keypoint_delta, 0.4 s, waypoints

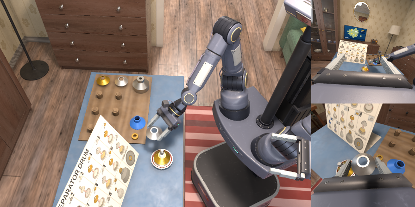R -8 1091 707, -66 64 -39, -52 -1 85, 75. L 369 801 437, -96 7 27, 26 -8 96, 110. Base. Camera 1213, 0 78 62, 100 0 0

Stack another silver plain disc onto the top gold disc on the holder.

R530504447535500487516501445 L500500500
